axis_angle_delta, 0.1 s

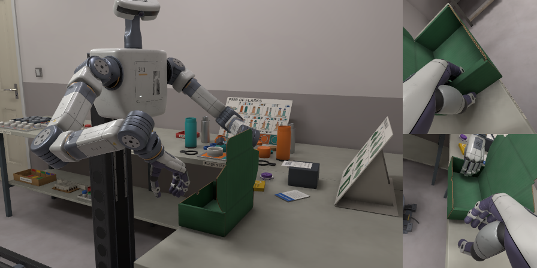R 490 -354 938, -17 7 -98, 35 94 0, 30, tips 15 24 124, 21 69 126, 4 69 125, -13 70 122, -27 71 110. L 520 -32 823, 0 5 -100, -4 100 5, 3, tips 16 -50 122, 21 -68 124, 4 -68 124, -12 -67 122, -27 -69 109. Base. Camera 1060 -1052 1280, -53 82 -20, 84 55 0

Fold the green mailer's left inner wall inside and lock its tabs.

right position: -0.4 -0.5 0.1; rotation: -0.03 0.47 -0.88 3.4; gripper: 3.0; thumb: 0.0 0.1 0.0; index: 0.0 0.1 0.0; middle: 0.0 0.0 0.0; ring: 0.0 0.0 0.0; little: 0.0 0.0 0.0
left position: 2.8 1.2 0.0; rotation: 0.00 0.00 -1.00 3.0; gripper: 0.0; thumb: 0.5 -3.2 -2.1; index: -0.1 1.9 -0.6; middle: 0.0 0.8 -0.3; ring: 0.1 0.6 -0.1; little: 0.0 0.0 0.0
base: 0.0 0.0 0.0
